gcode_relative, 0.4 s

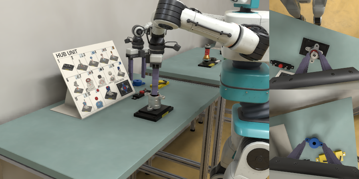R 580 -302 49, 0 0 -100, -63 -77 0, 76. L 408 78 106, 1 0 -100, -14 99 0, 39. Base. Camera 182 1353 531, 23 -92 -31, -97 -25 2

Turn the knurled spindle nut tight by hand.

T1 G91 G1 X-0.8 Y0.2 Z-11.3
T2 G91 G1 X0.0 Y0.0 Z-0.1 A0.0 B0.0 C-2.1 S0.4
